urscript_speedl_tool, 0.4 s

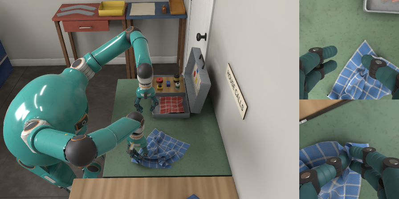R -74 960 704, 0 100 -1, -95 0 32, 0, tips 0 -8 146, 12 8 146, -12 7 147. L -37 875 933, -1 100 1, 100 1 0, 33, tips 0 26 145, 12 -25 147, -12 -25 147. Base. Camera 1014, -1 66 75, 100 2 0

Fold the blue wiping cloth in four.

speedl(in_tool([0.000, 0.000, 0.000, 0.00, 0.00, 0.00]), a=5) # right
rq_move(254) # right
set_thumb([0.000, 0.000, 0.000]) # right
set_index([0.000, 0.000, 0.000]) # right
set_middle([0.000, 0.000, 0.000]) # right
speedl(in_tool([-0.067, 0.070, 0.099, -0.63, -0.28, 1.03]), a=5) # left
rq_move(183) # left
set_thumb([0.000, 0.003, -0.002]) # left
set_index([0.000, -0.002, 0.000]) # left
set_middle([0.000, 0.000, 0.000]) # left
set_base([0.000, 0.000, 0.000])
